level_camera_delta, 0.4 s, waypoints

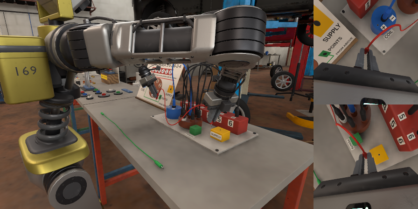R 213 256 658, -11 91 40, 95 -2 32, 10. L -9 243 1017, 43 90 -8, -41 11 -90, 10. Base. Camera 355, 0 28 96, 100 1 0

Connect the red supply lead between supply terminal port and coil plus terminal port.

R542494498535510512490 L563489449476488470490 B500500500
